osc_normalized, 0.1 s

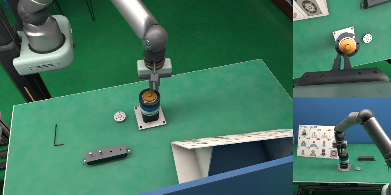R 438 -408 145, 0 0 -100, -99 16 0, 10. Camera 291 -962 827, 13 60 -79, 97 -23 -2

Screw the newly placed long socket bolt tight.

[0.008, -0.004, 0.000, -0.001, 0.003, -0.333, 1.00]
